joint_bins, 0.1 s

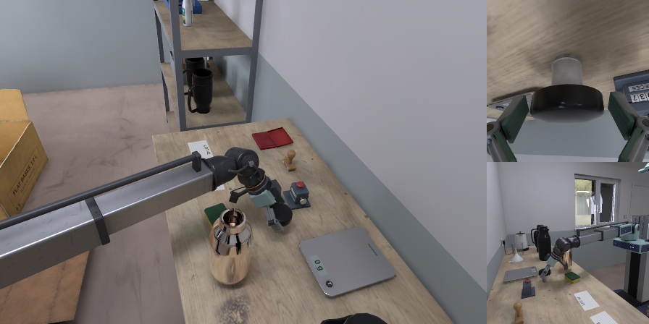R joints -18 88 225 226 -27 -64 52, 1031 229 53, 51 -26 -82, 45 89 0, 96. Torso joints 642. Base. Camera 702 -267 739, 28 71 -64, 95 -31 7

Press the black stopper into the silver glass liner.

128 128 128 128 128 128 128 149 128 128 128 128
